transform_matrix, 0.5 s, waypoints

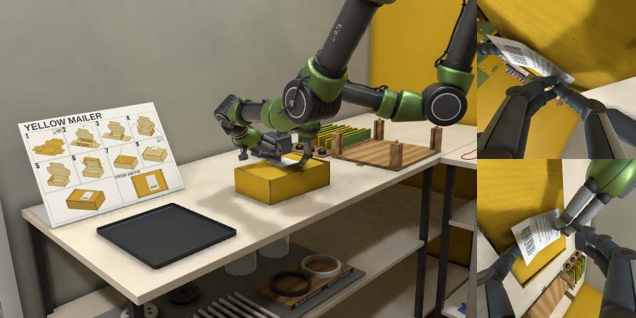R 537 -12 937, 70 -22 -68, 68 -6 73, 98, tips 0 -65 143, 12 50 147, -12 50 147. L 602 -17 894, -35 -73 -58, 87 -2 -49, 0, tips 0 4 144, 12 -8 146, -12 -4 146. Base. Camera -402 1020 1306, 72 -63 -28, -67 -74 -5
right matrix: 0.200 0.684 0.701 0.537 0.974 -0.061 -0.219 -0.012 -0.108 0.727 -0.679 0.937; gripper: 0.098; thumb: 0.000 -0.065 0.143; index: 0.012 0.050 0.147; middle: -0.012 0.050 0.147
left matrix: -0.345 0.871 -0.350 0.602 0.681 -0.024 -0.732 -0.017 -0.646 -0.491 -0.585 0.894; gripper: 0.000; thumb: 0.000 0.004 0.144; index: 0.012 -0.008 0.146; middle: -0.012 -0.004 0.146
base: 0.000 0.000 0.000

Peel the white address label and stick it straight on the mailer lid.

right matrix: 0.197 0.705 0.681 0.543 0.974 -0.061 -0.219 -0.013 -0.112 0.707 -0.698 0.940; gripper: 0.119; thumb: 0.000 -0.072 0.145; index: 0.012 0.063 0.147; middle: -0.012 0.063 0.147
left matrix: -0.344 0.871 -0.350 0.598 0.684 -0.024 -0.729 -0.017 -0.644 -0.490 -0.588 0.886; index: 0.012 -0.003 0.145; middle: -0.012 -0.003 0.146
